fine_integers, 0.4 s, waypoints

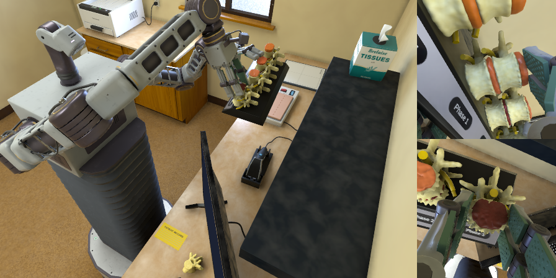R 546 192 1464, 46 5 -88, 10 -99 -1, 42. L 539 363 1427, 97 -24 -2, 2 -1 100, 87. Camera 811 -440 1957, -34 59 -73, 87 49 -1
54645,19236,146356,-30174,-1496,-7456,4171,53912,36265,142673,13329,10457,10234,8732

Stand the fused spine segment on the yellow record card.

54558,19191,146939,-30188,-1500,-7441,3786,53864,36230,142827,13200,10431,10226,8359
